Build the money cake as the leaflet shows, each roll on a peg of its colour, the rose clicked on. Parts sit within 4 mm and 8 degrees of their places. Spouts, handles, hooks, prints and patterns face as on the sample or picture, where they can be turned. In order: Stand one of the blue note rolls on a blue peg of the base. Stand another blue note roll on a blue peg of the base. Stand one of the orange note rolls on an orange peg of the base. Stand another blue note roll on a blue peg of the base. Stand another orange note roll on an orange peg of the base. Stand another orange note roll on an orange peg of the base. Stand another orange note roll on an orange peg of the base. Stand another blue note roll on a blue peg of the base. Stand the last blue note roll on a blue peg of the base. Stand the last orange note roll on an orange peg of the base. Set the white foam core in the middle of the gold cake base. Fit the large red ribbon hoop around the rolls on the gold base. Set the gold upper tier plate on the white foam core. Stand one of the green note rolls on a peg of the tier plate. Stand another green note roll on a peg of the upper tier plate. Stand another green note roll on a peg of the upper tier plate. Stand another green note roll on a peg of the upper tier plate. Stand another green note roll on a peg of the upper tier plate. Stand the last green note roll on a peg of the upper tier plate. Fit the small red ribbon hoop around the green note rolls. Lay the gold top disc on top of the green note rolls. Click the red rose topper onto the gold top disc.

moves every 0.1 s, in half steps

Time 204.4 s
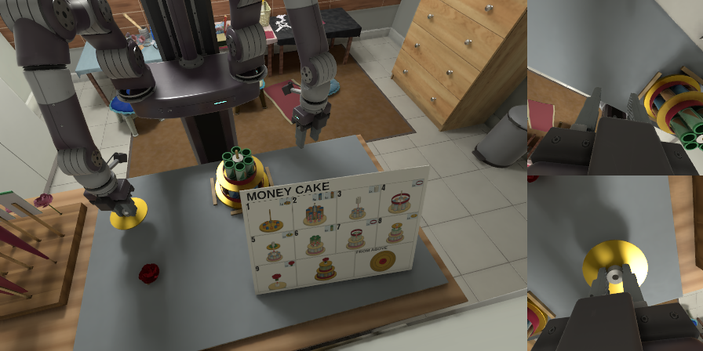C554 R396661335498600499400498498025e393551376 L526643381500600500416500445044e501534419

R619402547501496498500
R630404552503496499500
R635404552504496498500
R635406552502496497500
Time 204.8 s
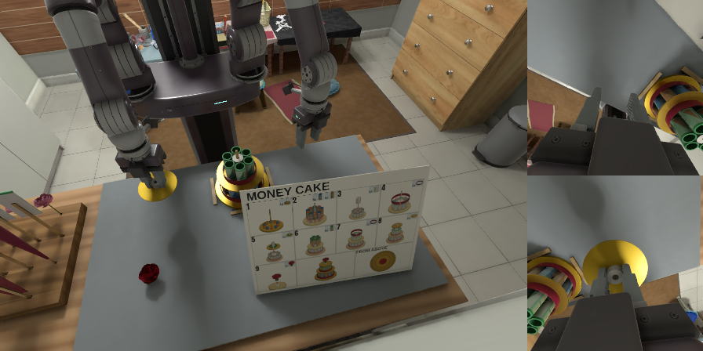C554 R423641346498600498400498495025e403538392 L526643381500600500416500445044e501534419

R633412554502496497500
R633428554500496496500
R636446553499496494500
R635468552500496493500
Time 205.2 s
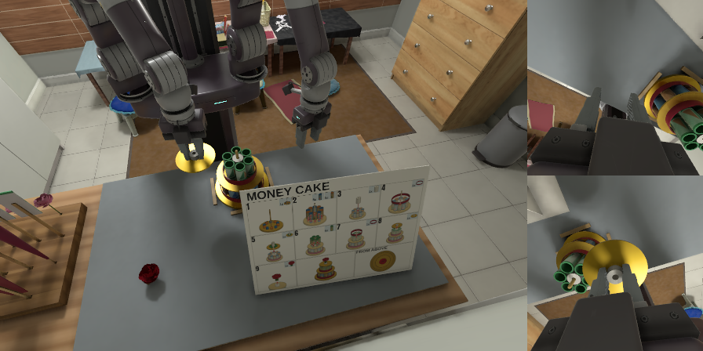C554 R448629355499600497400499493025e411534402 L526643381500600500416500445044e501534419

R627488550500496493500
R606508544502498497500
R583520537503498502500
R551522524503498502500
